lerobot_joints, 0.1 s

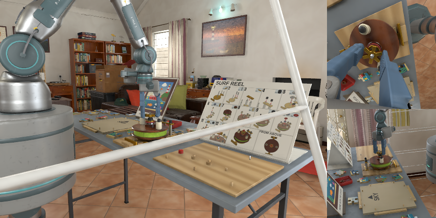R joints 4 29 124 0 27 -62, 466 -31 920, -1 0 -100, -85 53 1, 45. Torso joints 226. Base. Camera -56 -884 1111, 58 80 -16, 81 -59 1
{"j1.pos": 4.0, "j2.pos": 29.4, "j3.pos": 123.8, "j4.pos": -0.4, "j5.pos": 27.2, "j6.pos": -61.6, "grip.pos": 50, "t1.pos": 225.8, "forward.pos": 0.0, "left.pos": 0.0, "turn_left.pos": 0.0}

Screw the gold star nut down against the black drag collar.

{"j1.pos": 3.0, "j2.pos": 30.2, "j3.pos": 122.1, "j4.pos": 0.3, "j5.pos": 28.2, "j6.pos": -29.6, "grip.pos": 39, "t1.pos": 225.8, "forward.pos": 0.2, "left.pos": 0.1, "turn_left.pos": 0.0}
